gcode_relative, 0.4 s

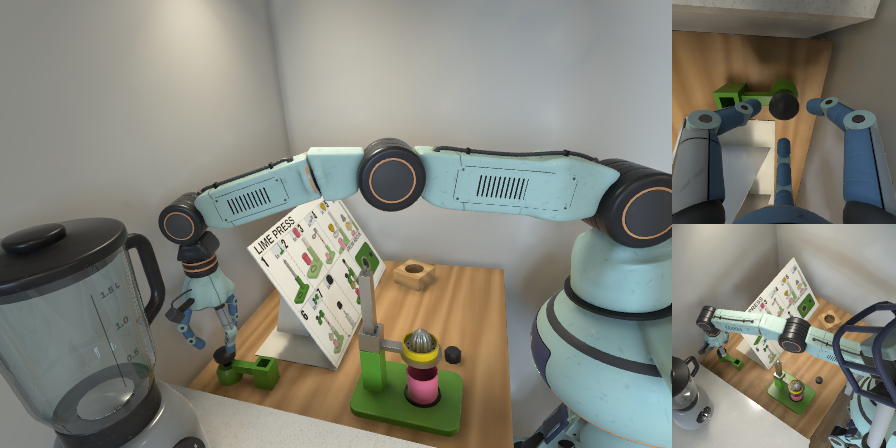R 665 213 939, 0 0 -100, 89 -46 0, 59, tips 0 -38 147, 33 19 147, -33 19 147. Base. Camera 197 693 1402, 35 -86 -38, -93 -34 -11

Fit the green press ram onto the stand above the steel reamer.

G91 G1 X-0.2 Y-0.4 Z-33.2 A-0.5 B0.2 C0.0 S59.4
